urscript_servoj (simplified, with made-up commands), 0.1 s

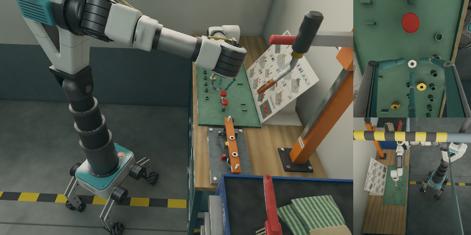R joints 52 70 -70 101 74 -76 -55, 504 -467 806, 0 0 -100, 7 100 0, 47, tips 0 -30 200, 26 15 199, -26 15 200. Torso joints 399. Base. Camera -467 -714 1583, 61 32 -72, 48 -88 2
servoj([0.9068, 1.2177, -1.2198, 1.7595, 1.2859, -1.3281, -0.9683])
rq_move(187)
set_thumb([0.000, -0.030, 0.200])
set_index([0.026, 0.015, 0.199])
set_middle([-0.026, 0.015, 0.200])
set_torso([0.399])
set_base([0.000, 0.000, 0.0000])

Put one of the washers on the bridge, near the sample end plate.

servoj([0.8908, 1.2105, -1.2259, 1.7452, 1.2753, -1.3061, -0.9701])
rq_move(207)
set_thumb([0.000, -0.022, 0.198])
set_index([0.016, 0.009, 0.197])
set_middle([-0.015, 0.009, 0.197])
